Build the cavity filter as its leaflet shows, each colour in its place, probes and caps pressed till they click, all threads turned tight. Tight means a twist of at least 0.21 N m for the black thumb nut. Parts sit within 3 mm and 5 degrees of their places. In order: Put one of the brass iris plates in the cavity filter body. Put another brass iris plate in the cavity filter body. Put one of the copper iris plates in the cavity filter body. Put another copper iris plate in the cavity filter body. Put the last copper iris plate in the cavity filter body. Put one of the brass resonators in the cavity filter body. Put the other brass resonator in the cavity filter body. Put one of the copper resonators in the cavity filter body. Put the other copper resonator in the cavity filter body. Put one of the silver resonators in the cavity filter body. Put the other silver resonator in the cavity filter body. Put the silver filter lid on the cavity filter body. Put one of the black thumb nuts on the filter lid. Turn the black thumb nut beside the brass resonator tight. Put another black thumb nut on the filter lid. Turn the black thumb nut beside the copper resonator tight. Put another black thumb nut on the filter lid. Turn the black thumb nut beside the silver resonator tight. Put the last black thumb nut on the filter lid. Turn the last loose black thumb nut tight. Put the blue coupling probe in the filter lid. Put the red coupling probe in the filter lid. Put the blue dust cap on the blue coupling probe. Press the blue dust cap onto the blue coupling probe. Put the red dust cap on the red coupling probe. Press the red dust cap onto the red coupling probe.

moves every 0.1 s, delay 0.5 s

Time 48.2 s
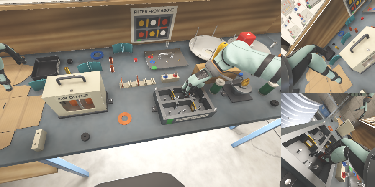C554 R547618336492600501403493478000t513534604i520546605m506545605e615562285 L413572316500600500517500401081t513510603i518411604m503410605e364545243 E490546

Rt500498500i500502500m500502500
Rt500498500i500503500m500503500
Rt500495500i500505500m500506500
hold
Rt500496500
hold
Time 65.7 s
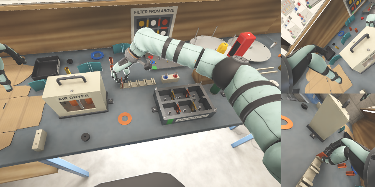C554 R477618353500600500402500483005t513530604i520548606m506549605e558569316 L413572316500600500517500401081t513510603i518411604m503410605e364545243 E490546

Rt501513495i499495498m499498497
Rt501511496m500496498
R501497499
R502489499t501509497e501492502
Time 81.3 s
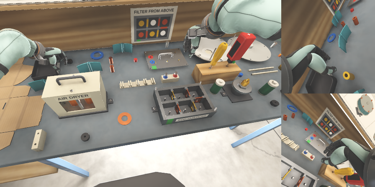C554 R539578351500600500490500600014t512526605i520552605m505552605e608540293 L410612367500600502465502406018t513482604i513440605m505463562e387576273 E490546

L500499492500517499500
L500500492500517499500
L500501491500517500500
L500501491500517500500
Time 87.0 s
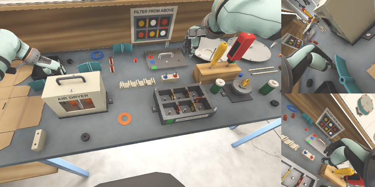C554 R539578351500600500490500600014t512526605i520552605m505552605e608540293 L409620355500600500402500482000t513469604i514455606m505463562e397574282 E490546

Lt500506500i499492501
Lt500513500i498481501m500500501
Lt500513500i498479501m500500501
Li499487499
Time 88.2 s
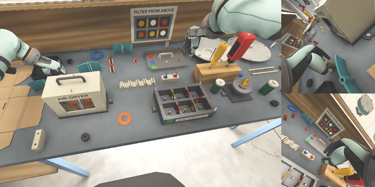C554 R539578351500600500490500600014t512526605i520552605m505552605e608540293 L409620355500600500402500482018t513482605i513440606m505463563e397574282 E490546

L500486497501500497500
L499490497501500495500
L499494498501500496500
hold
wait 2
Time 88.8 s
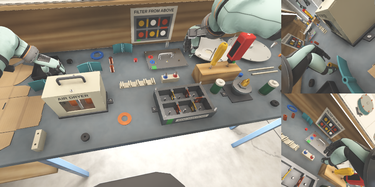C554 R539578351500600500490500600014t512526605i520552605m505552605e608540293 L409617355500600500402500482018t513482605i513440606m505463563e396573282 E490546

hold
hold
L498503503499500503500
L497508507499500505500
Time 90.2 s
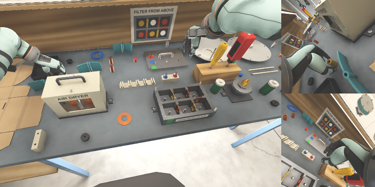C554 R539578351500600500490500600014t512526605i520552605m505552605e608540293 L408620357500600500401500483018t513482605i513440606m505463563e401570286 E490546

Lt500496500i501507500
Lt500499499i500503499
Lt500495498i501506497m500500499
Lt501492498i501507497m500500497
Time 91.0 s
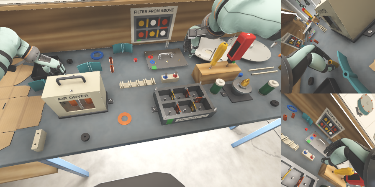C554 R539578351500600500490500600014t512526605i520552605m505552605e608540293 L408620357500600500401500483007t513476605i513448606m505463563e401570286 E490546

hold
Lm500500497
hold
L501497497
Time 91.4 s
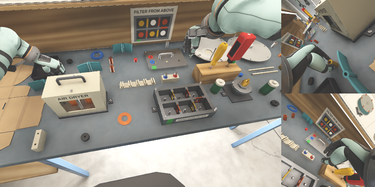C554 R539578351500600500490500600014t512526605i520552605m505552605e608540293 L408620357500600500401500483006t513475604i513449605m505463560e401570286 E490546

hold
L501498497
hold
hold
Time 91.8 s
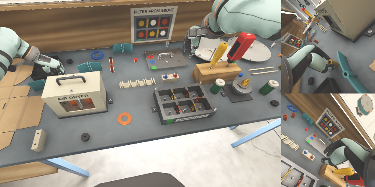C554 R539578351500600500490500600014t512526605i520552605m505552605e608540293 L408620357500600500401500483006t513474604i513449605m505463556e401570286 E490546

R502493490 L505490499501498496500t500490497i501510497m500500499
R503488481 L511483500502497491500i502511497m500499498
R504484476 L515480500503496487500
R504484475 L517481500504495484500t501490497
R503488481 L516482500505494483500m500500499
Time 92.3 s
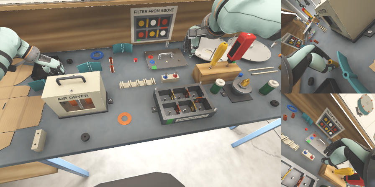C554 R539578351500600500490500600014t512526605i520552605m505552605e608540293 L408620357500600500401500483006t513474604i513449605m505463555e401570286 E490546

R502492488 L513481501505493483500
R501495494 L507478501504491485500
L500475498504488489500
L490473492501487497500
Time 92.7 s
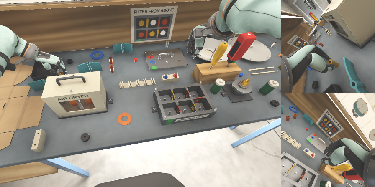C554 R540574345500600500490500600014t512526605i520552605m505552605e611537289 L412614358512599502403512479006t513474604i513449605m505462554e399572284 E490546

L481472488498486504500e472494478
L479475485495487509500
L480479484493489511500
L481481484492491512500
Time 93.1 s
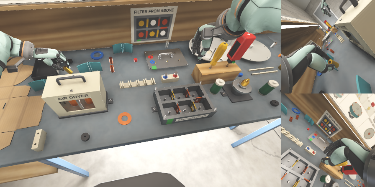C554 R541571339500600500490500600014t512526605i520552605m505552605e613534286 L418606359535593512412536470006t513474604i514449606m505462553e394578279 E490546

L483482484491492513500
L484481483490492513500
L485481482489491513500
L486480480489491512500
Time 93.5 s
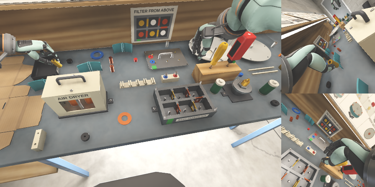C554 R541570339500600500490500600014t512526605i520552605m505552605e613534286 L412594355527595516419532451006t513474604i514449606m505462553e383577268 E490546

L487480479489492512500
L487478477489491511500
L485476475489490510500
L482473471491489507500
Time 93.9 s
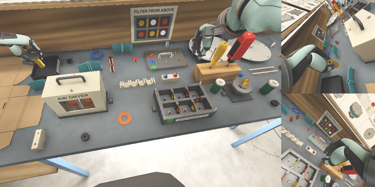C554 R541571339500600500490500600014t512526605i520552605m505552605e613534286 L403587348507600506422509437006t513474604i514449606m505462553e375566264 E490546

L478470468494487504500
L474473471500487499500
L471479476507489495500
L470486482512491493500
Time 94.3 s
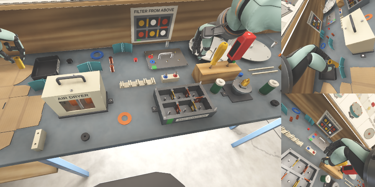C554 R541570339500600500490500600014t512526605i520552605m505552605e613534286 L396579338489599488433484428006t513474604i514449606m505462553e372555260 E490546

L471491488514493493500
L477494493512495494500
L484495496509496496500
L492497498505498498500
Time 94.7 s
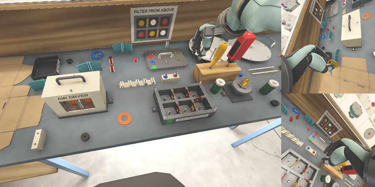C554 R541571339500600500490500600014t512526605i520552605m505552605e612534286 L386567326486597478449474418006t513474604i514449606m505462553e367544250 E490546

hold
hold
hold
hold
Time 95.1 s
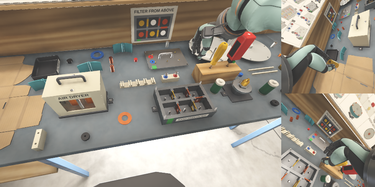C554 R541570339500600500490500600014t512526605i520552605m505552605e613534286 L374563321498600496457496410006t513474604i514449606m505462553e363542234 E490546

hold
R501498498 L502499499
hold
L501499499
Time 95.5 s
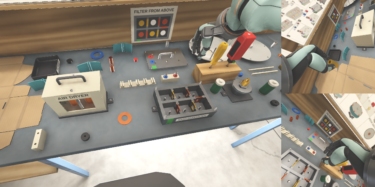C554 R541571339500600500490500600014t512526605i520552605m505552605e613534286 L372563321500600501459500409006t513474604i514449606m505462553e362542231 E490546

hold
hold
hold
B500497500
B499492500
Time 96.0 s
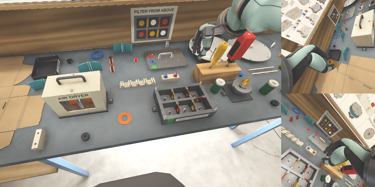C554 R541570339500600500490500600014t512526605i520552605m505552605e613534286 L372563321500600500459500409006t513474604i514449606m505462553e362542231 E490546

B499486500
B499480500
B499474501
R504500500500500500500 B498469501
B498464501
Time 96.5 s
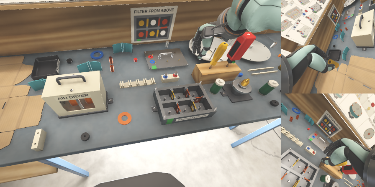C554 R542570339500600500490500600014t512526605i520552605m505552605e613534286 L372564321500600500459500409006t513474604i514449606m505462553e363542231 E490546

B498459501
B497455501
B497451501
B497446501
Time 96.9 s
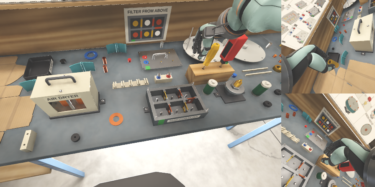C554 R542570339500600500490500600014t512526605i520552605m505552605e612534286 L373563321500600500459500409006t513474604i514449606m505462553e361542231 E490546

B496442501
B496439501
B496437501
B496434501
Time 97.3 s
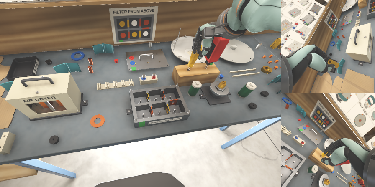C554 R542570339500600500490500600014t512526605i520552605m505552605e611534286 L373563321500600500459500409006t513474604i514449606m505462553e360542231 E490546

B496432501
B496431501
B496429501
B496428502
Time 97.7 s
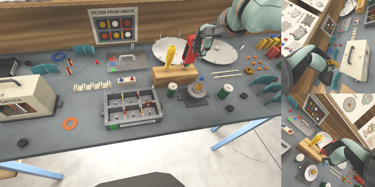C554 R542570339500600500490500600014t512526605i520552605m505552605e610534286 L372563321500600500459500409006t513474604i514449606m505462553e359542231 E490546

B496428502
B496429501
B496430501
R500498499 B496431501
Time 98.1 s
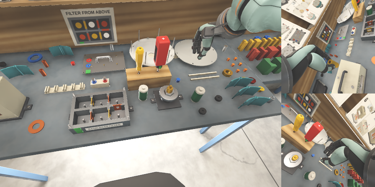C554 R542570339500600500490500600014t512526605i520552605m505552605e609534286 L372563321500600500459500409006t513474604i514449606m505462553e358542231 E490546

B496432501
B496434502
Lt502490497 B496437502
B496440501
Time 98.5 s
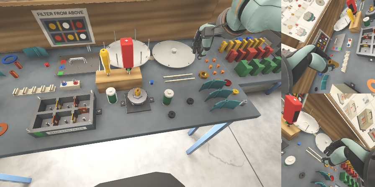C554 R541570339500600500490500600014t512526605i520552605m505552605e608534286 L372563321500600500459500409006t513474604i514449606m505462553e358542231 E490546

B497444501
B497448501
B497451501
B497456501
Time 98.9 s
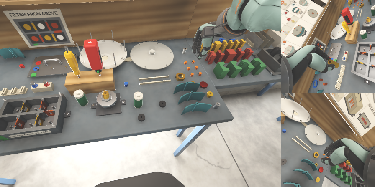C554 R541570339500600500490500600014t512526605i520552605m505552605e609534286 L372563321500600500459500409006t513474604i514449606m505462553e358542231 E490546

B498461501
B498466500
B498471500
B498476501
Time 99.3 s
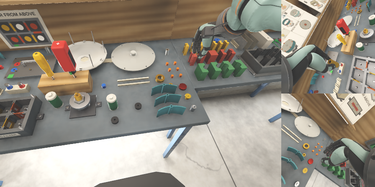C554 R541570339500600500490500600014t512526605i520552605m505552605e609534286 L372563321500600500459500409006t515474604i514449606m505462553e359542231 E490546

B499481501
B500487500
B500494500
hold
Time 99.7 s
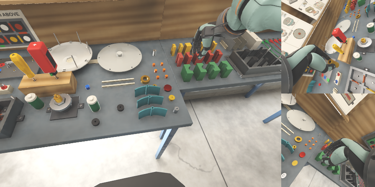C554 R541570339500600500490500600014t512526605i520552605m505552605e610534286 L372563321500600500459500409006t515474604i514449606m505462553e360542231 E490546

Lt499490497i501511496
hold
hold
hold
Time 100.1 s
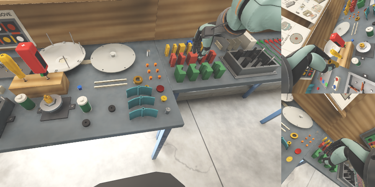C554 R541570339500600500490500600014t512526605i520552605m505552605e611534286 L372563321499600500459500409006t515474604i514449606m505462553e361542231 E490546

hold
hold
hold
E502500
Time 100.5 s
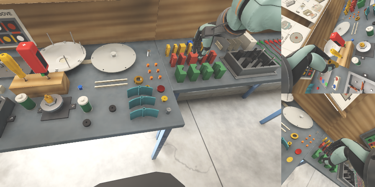C554 R542570339500600500490500600014t512526605i520552605m505552605e613534286 L372563321500600500459500409006t514474604i513449605m505462553e363542231 E490546

E515500
E541500
E573500
E604500
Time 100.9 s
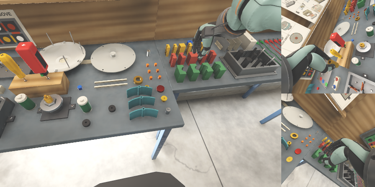C554 R541570339500600500490500600014t512526605i520552605m505552605e612534286 L372563321500600500459500409006t514474604i513449605m505462553e362542231 E490546

E627500
E639500
E636500
E621500
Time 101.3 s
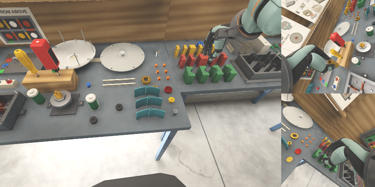C554 R552570334500600500500500600014t512526605i520552605m505552605e618534274 L382563333500600500450500414006t514474604i513449605m505462553e363542245 E495546

E594500
E559500
hold
hold
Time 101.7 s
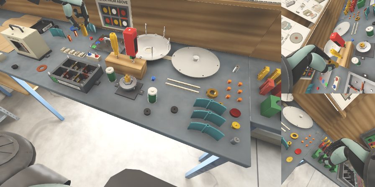C553 R597570289500600500552500585014t512526605i520552605m505552605e622534204 L451563377500600500412500452006t514474604i513449605m505462553e389542311 E527546

hold
hold
hold
hold
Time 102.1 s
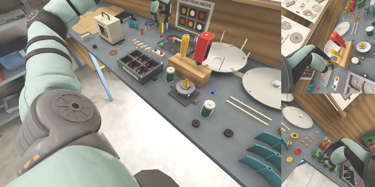C551 R612571246500600500581500559014t512526605i520552605m505552605e602534157 L510563382500600500401500489006t514474604i513449605m505462553e428542345 E549546

L492506506
L485515514t499490497
L479523520
L475529524500501500500
L473531525
L473532525
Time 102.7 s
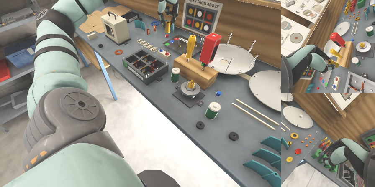C551 R612571243500600500582500557014t512526605i520552605m505552605e601534155 L514564382500600500400500492006t514474604i513449605m505462553e431542347 E551546

L473531526
L473530527500501500500
L473530527
L476531525501501501500
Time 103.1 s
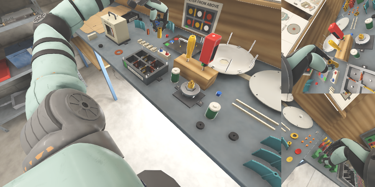C551 R612571243500600500582500557014t512526605i520552605m505552605e601534155 L505574391501600500400501493006t513474604i513449605m505462553e427545346 E551546

L481531520
L487529514
L493525507
L497520502
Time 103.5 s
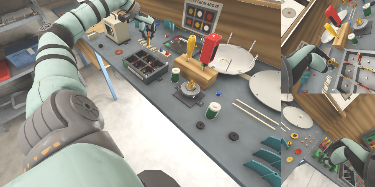C551 R612571243500600500582500557014t512526605i520552605m505552605e601534155 L493589403501600499400501493006t513474604i513449605m505462553e427552346 E551546

L499515499
L500510498
L500505498
hold
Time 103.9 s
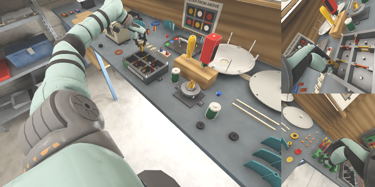C551 R612571243500600500582500557014t512526605i520552605m505552605e601534155 L484603413501600500400501495006t513474604i513449605m505462553e432561347 E551546

hold
hold
hold
hold
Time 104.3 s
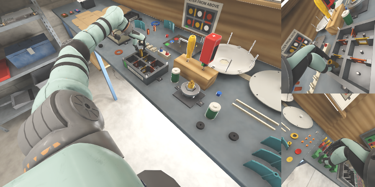C551 R612571243500600500582500557014t512526605i520552605m505552605e601534155 L484612414500600500400500494006t513474604i513449605m505462553e434565348 E551546

L501496499
hold
hold
hold
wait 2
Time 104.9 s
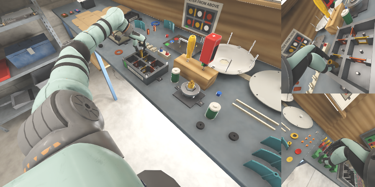C551 R612571243500600500582500557014t512526605i520552605m505552605e601534155 L484612414500600500400500494006t513474604i513449605m505462553e434565348 E551546

hold
L499499498499500499500
L499501499499500498500
L499502499499500498500
L500502498
L500503498
L500503499
L500503499
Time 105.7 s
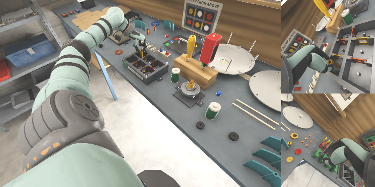C551 R612571243500600500582500557014t512526605i520552605m505552605e601534155 L484612414501600499400501494006t513474604i513449605m505462553e434566348 E551546

L500503498
L499502498
L499502498
L500503499
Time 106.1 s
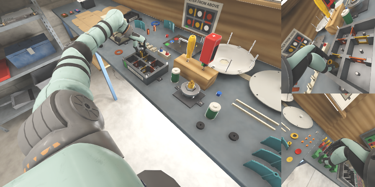C551 R612571243500600500582500557014t512526605i520552605m505552605e601534155 L484614414503600498400503494006t513474604i513449605m505462553e435567348 E551546

L500503499
L500501498
hold
hold
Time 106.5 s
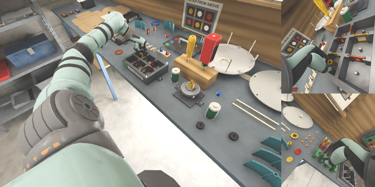C551 R612571243500600500582500557014t512526605i520552605m505552605e601534155 L484616414503600498400503494006t513474604i513449605m505462553e435568348 E551546

hold
Lt500495499i501506499
Lt500501500i500501500
Li500499500
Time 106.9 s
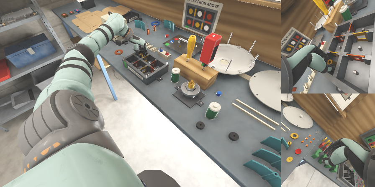C551 R612571243500600500582500557014t512526605i520552605m505552605e601534155 L484618414503600498400503494006t513474604i513449605m505462553e436569348 E551546

Lt500502500i500499500
Lt500502500i500498500
Lt500503500i500497500
hold
Lt500501500i500496500m500500502
Lm500501506
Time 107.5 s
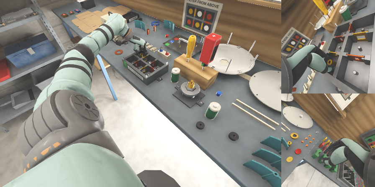C551 R612571243500600500582500557014t512526605i520552605m505552605e601534155 L484618414503600498400502494008t512476604i513448606m505462553e436569348 E551546

Lm500500505
Lm500500503
Lm500500502
L500493499m500500502
L499484499
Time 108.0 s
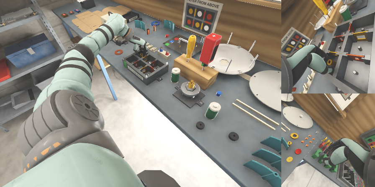C551 R612571243500600500582500557014t512526605i520552605m505552605e601534155 L484618414503600498400502494013t512478604i513444606m505462554e436569348 E551546

L499481498m500500502
L500483498
L500489498m500500502
hold
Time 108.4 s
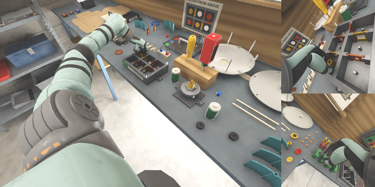C551 R612571243500600500582500557014t512526605i520552605m505552605e601534155 L484618414503600498400502494013t512478604i513443606m505463558e436569348 E551546

L500497499
Lm500500501
hold
E492500
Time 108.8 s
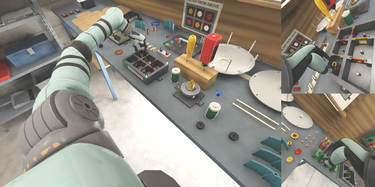C551 R612571243500600500582500557014t512526605i520552605m505552605e601534155 L484611414503600498400502494013t512478604i513443606m505463560e435566348 E551546

E468500
E436500
E408500
E396500
E403500
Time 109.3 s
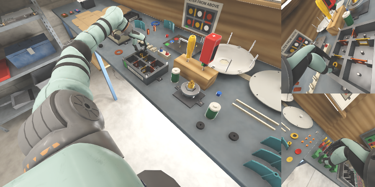C551 R612571243500600500582500557014t512526605i520552605m505552605e601534155 L484611414503600498400502494013t512478604i513443606m506463562e435566348 E551546

L500498498 E429500
hold
hold
hold
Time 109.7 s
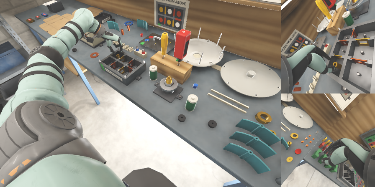C552 R607570269500600500567500574014t512526605i520552605m505552605e615534181 L443611407503600499404502472013t512478604i513443606m506463562e410565331 E538546

hold
hold
hold
hold
